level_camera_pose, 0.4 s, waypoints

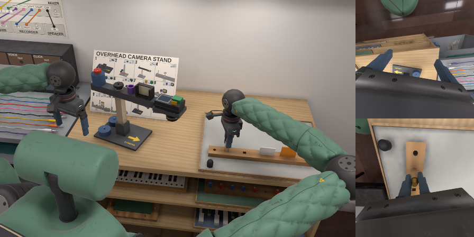R 222 895 1052, 0 100 0, -14 0 99, 18. L -361 729 935, 0 100 0, -89 0 45, 110. Base. Camera 966, 1 59 81, 100 -2 0
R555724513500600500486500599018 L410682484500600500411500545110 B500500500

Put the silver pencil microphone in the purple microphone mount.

R546685516500600500504500600000
